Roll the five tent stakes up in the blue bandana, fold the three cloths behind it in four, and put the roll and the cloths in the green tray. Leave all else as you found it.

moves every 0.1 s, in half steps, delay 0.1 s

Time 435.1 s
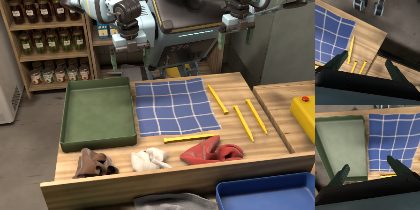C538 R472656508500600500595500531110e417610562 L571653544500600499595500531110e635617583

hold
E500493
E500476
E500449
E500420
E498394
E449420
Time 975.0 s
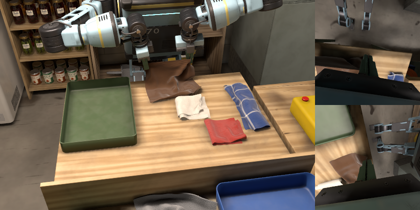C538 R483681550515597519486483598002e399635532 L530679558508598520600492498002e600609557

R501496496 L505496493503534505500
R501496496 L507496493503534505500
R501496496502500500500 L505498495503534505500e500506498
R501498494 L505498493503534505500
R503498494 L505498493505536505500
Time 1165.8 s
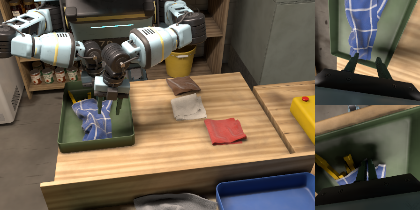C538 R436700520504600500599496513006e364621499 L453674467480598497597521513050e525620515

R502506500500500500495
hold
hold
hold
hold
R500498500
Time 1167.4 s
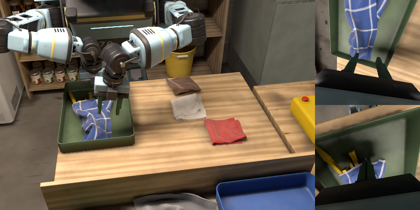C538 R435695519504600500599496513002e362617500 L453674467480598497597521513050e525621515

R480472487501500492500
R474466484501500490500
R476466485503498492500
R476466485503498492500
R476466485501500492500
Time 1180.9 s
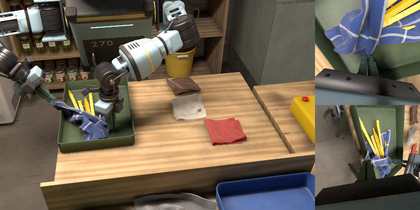C538 R397680494557582507581443511002e309633541 L452693471495600497546505589005e518622514

L488468484497512506500
R500500502 L482466483495514507500
R499500504500500502500 L476466483493518509500
R497500506 L472464480490518511500
R499500506500500502500 L470464480488518513500
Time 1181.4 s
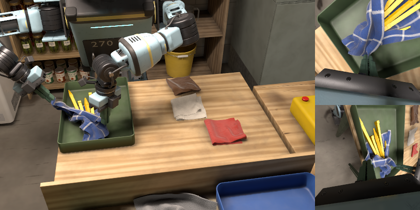C538 R397680494556583507582444511002e308633541 L447683467487599493557514581002e517620514

R499500506500500502500 L471464478488518513500
R497500506500500502500 L471464478490518511500
R497502506500500502500 L468466482490518511500e486490500
R497502506500500502500 L466468481490518513500
R497502508499500504500 L464474481488516513500
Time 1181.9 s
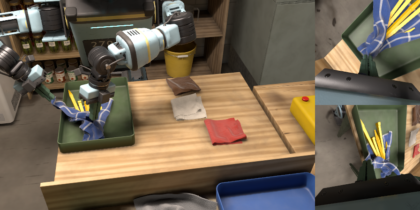C538 R396681496554584507583445511002e308633542 L438674461474596486568528568002e515619514

R495502509499500506500 L460482482486514512500
R495504509499500506500 L458488484484514512500
R495504509499500506500 L456490484484514514500
R495504509499500506500 L456490484486514514500
R497504510499500506500 L456490484486516512500
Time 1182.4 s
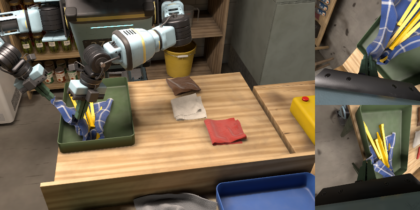C538 R395681499550587506586450511002e308633543 L427670457461589479572544553002e511622513

R495504509499500506500 L456492484486516512500
R495506509499500506500 L455498486486514514500
R495508509499500506500 L453506490484512514500e486514498
R493508509499500508500 L450514493482512512500
R493508509499500510500 L448520493482512512500
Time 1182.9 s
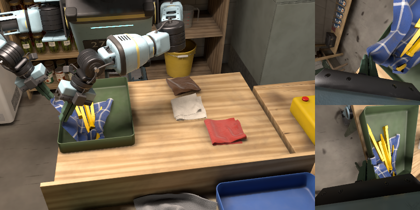C538 R394683501545589506588455512002e307633544 L416670453449582473572558538002e507626513

R493510509499500510500 L448524495482512514500
R493510509499500510500 L452524496482510514500
R493510509499500508500 L454522496484510512500
R493510507499500508500 L460522497489508509500
R493510505501500508500 L468522498491504507500
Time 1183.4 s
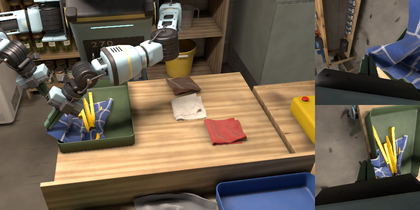C538 R392686504536593504592463512002e307633543 L401677452437570467568570520002e500635512

R495508505501500506500 L472520498493502507500
R496508503499500506500 L476520499495502507500e486514502
R494510503499500506500 L476518499495502505500
R496510503499500506500 L478516497495502505500
R497506504 L486512498
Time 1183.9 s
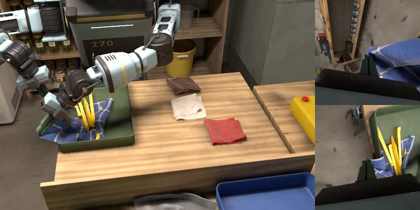C538 R390688505532595505594468512002e308633543 L395682451433565465565575515002e497639513

L496504499498500502500
hold
hold
L498500500500500500511
L498502500500500500524
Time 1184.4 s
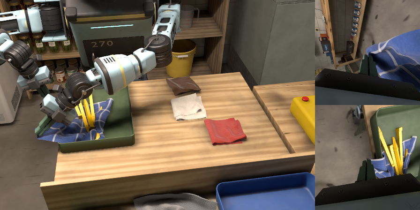C538 R390689505531595504594469512002e308633543 L394683451432564465564576514002e496641513

L498500502
L500496500500500498500
L502486500503500496500
L504478503503500494500
L507472505503500492500
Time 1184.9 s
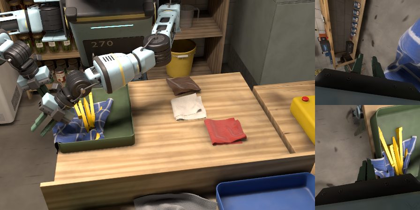C538 R390689505531595504594469512002e308633543 L394681451433566465565574515026e495640513

L507468505505500491500
L511470506505500491500
L516472512505500491503
L531480524506502487500
L544486534506504485500e535462497
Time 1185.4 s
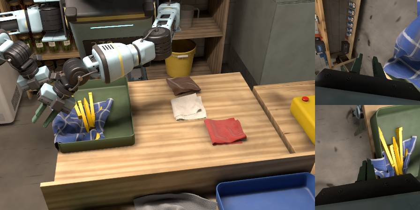C538 R390689505531595504594469512002e308633543 L399673455440574469573566518029e497631513

Re500494498 L553492543508506483500
L558492546509506481504
L560492548509506481500
L560496548511504481503
L560494548511504481500
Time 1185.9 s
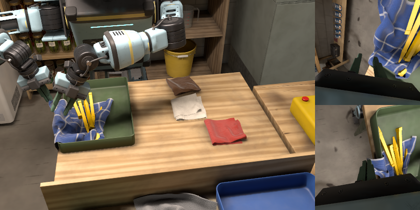C538 R390689505531595504594469512002e308632543 L414671467452585477583552519036e510622513

L560494548509506481500
L558496550509506481500
L554498552509504481500e533472510
L547506553509504481500e525476509
L543514554508506483503e521484507
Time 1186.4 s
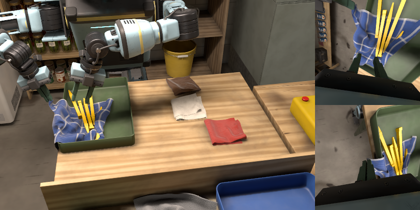C538 R390689505531595504594469512002e308633543 L429670481467593486592535519036e519615516

L539518556508506485500e519486507
L537522557508504485500
L535524557506504483500
L533522557506506485500
L535522557506506485500
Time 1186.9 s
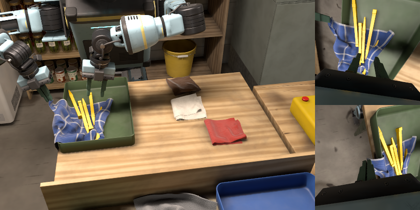C538 R390689505531595504594469512002e308633543 L438675495479598492596522516039e523613517

L535522557506504485500
L533524555508504483500
L528524548508504485500e496494501
L521528535504504488500e498498500
L513532522501502494500e496506497
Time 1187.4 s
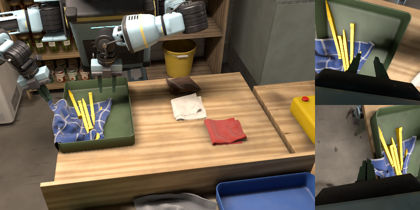C538 R390688505531595504594469512002e308633543 L447683510494600499599506513039e525611518

L508534513503500496500e497512496
L505534509503500494500e491510495
L503534508
L503534508501500496500
L503520504
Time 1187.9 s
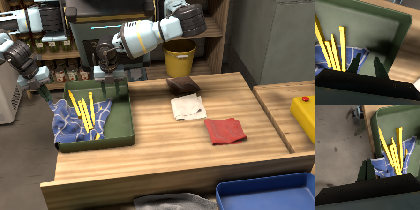C538 R390689505531595504594469512002e308633543 L448691513497600500599503513039e524614517

L502506500
hold
hold
L496510501
L494522503
L493526505
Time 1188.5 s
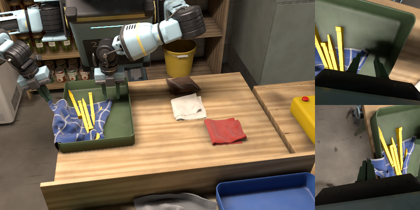C538 R390689505531595504594469512002e308633543 L448694513498600500599502513039e523615516

L493522505
L496514503
hold
hold
hold
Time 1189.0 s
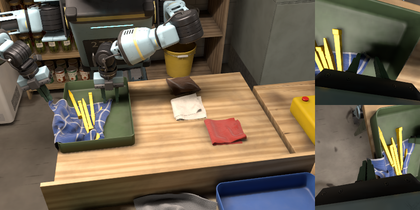C538 R390689505531595504594469512002e308633543 L447699514498600500599502513039e521618515

L500500500500500500495
L502500500
hold
hold
L500500500500500500495
hold
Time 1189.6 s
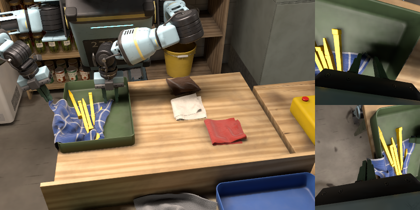C538 R390689505531595504594469512002e308633543 L447699514498600500599502513029e521618515

L502500500500500500496
hold
L502500498
L502500500500500500496
L502500500
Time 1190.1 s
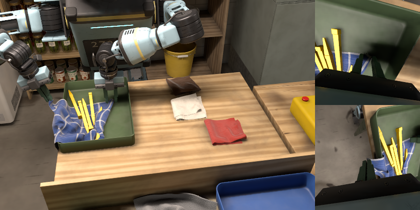C538 R390689505531595504594469512002e308633543 L448699514498600500599502513021e521618515

hold
L502500500500500500495
hold
L502500500
hold
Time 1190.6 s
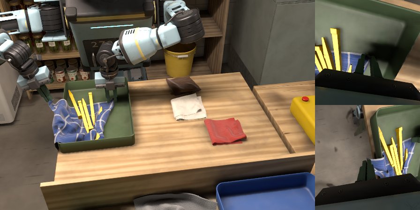C538 R390689505531595504594469512002e308633543 L448699514498600500599502513016e522618515

L500500500500500500495
L500500500
L502500500
hold
L500500500500500500497
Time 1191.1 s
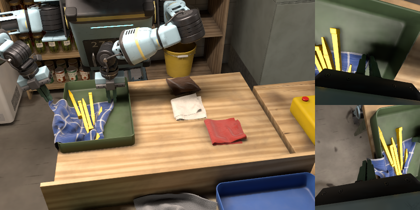C538 R390689505531595504594469512002e308633543 L449699514498600500599502513011e522618515

L500500500500500500504
L502500500500500500490
L504500501
hold
hold
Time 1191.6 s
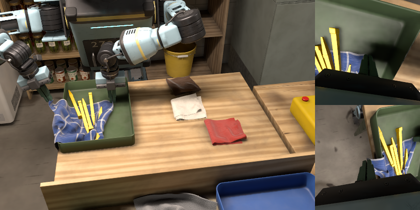C538 R390689505531595504594469512002e308633543 L449699514498600500599502513002e523618515

hold
hold
R500500502502500502500 L503490504500500502500
R499498506503500504500 L507480509
R499498508503500504500 L507474509499500504500
R499498508504500503500 L507476509499500506500
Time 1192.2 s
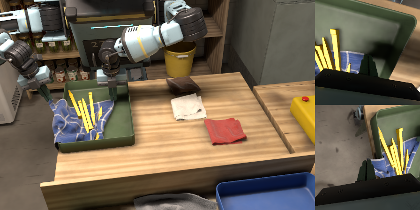C538 R390688506529596506595471512002e308632542 L450695516496600500599504513002e525616516

R499498508504500503500 L507478511
R499498508503500504500 L507480511499500504500
R499498510505500505500 L505486511e509484507
R498498512508500503500 L504490513500500502500
R498498514508500503500 L502494514500500502500
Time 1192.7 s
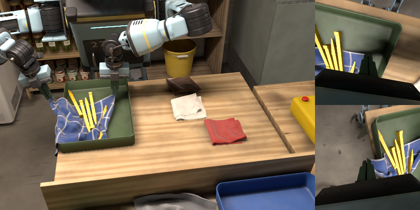C538 R390688509526596511596473511002e309632541 L452691519493600499599507513002e529613518

R498498514506500503500 L502496514499500504500
R500500514506500503500 L502498514
R498500514508500503500e503492494 L502498514500500502500
R498500514507500505500 L502498516500500502500
R498500514505500505500 L504500515
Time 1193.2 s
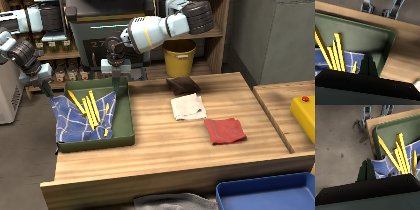C538 R389687512523596517597476509002e309631540 L452690523490600498599510513002e531612519

R500500516508500503500 L504506515502500502500
R498498514508498503500 L502506514
R498500514507498505500 L502508516
R498500514507500505500 L504510517
R498500514508500503500 L504512515
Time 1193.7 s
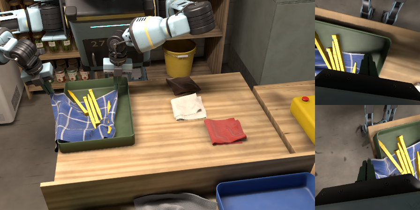C538 R389687516519595523597479508002e310631538 L453692527489599499599511513002e531613519

R500500514508500503500 L502512512
R501502510 L503514510500500498500
R499502506502500502500 L505518507501500496500
R499502504502500500500 L505518505501500494500
R499502504502500500500 L503518504
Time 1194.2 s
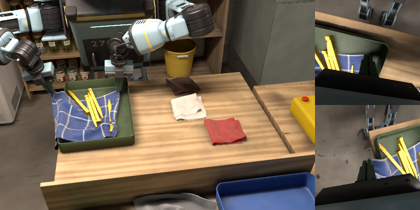C538 R389688519518595527598480507002e310631538 L454696529492600499599508513002e530615518

R500502502502500500500 L502512502500500498500
hold
hold
hold
R500502500500500500510 L500498500500500500510
R500502500500500500522 L500498500500500500518
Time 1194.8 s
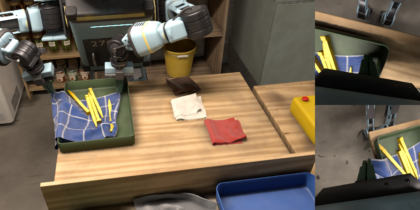C538 R389688519517594528598480507002e310631538 L454697529493600499599507513002e529615518

R500500500 L500494500
R500494498 L500490500
R503486496498498502500 L502478498
R504478497496496501500 L504466497
R507472495494496501500 L505458495
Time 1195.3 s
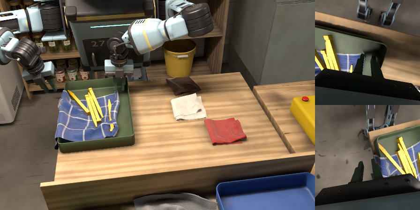C538 R389686519517595527598480509024e311630537 L455694529493600499599507513020e530614518

R509470493494496501500 L505456495
R513472494496496501500 L505454491
R517474492494496503506e515478482 L510460485500500498503
R529484492492494503500e522476473 L520468474e522484515
R543494492490492503510e532478460 L527476465501500496504e524484515
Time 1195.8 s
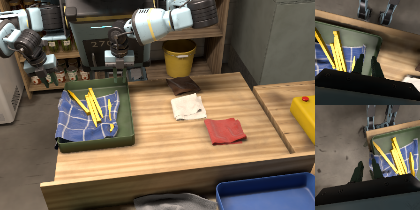C538 R393679517514597522598483514030e313626534 L457682527493600500599507513023e534609521

R552500489488492502500 L532482458
R556504489488490502506 L534488456501500496503
R558504490488490502500 L536488454
R558504490488490502506 L536488454501500496503
R558504490486490502500 L536488454501500496500
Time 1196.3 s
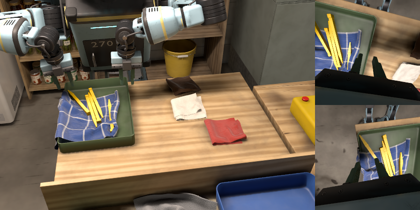C538 R407679514510599512596488524047e324621521 L466677515496600500599504513032e542607525

R558506492486490502506 L535488452499500496503
R556506491488492502500e558478461 L533488452499500496500
R548508490490492503500 L531488452501500496500
R537516493492494501500 L523492451499500496500
R527524498496496501500 L515498446494500497500e496496499
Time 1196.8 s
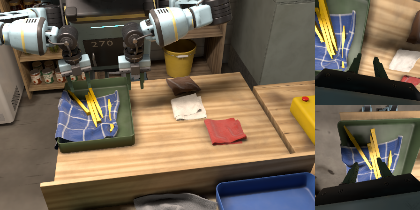C538 R422681512507600501594493533054e340616510 L475674502500600500599500513035e547609527

R518526498 L509500445494500499500
R514528500500498502500 L508500445494500499500
R514530500 L506500442494500499500
R514530498500498502500 L508500443494500499500
R514530498500496502500 L507500445494500499500
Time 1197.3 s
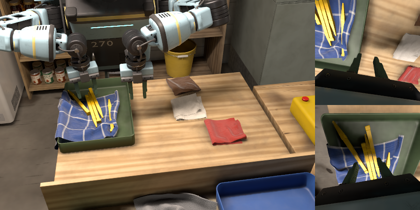C538 R426689512505600501594495535054e348619505 L478674487501600495599500513035e545610526

R512528500 L507502448494500499500
R508518501 L503500466
R502506500 L500500488496500499500
hold
hold
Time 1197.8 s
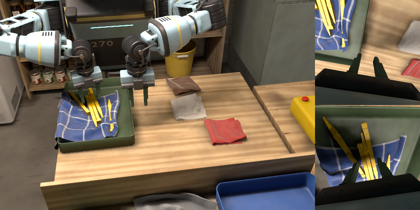C538 R429694512504600501593496537054e352622502 L479674478501600491599500513035e542612524

R501504504500500500497
R501508510500500500493
R500510512
R500510512500502500500
R501510508
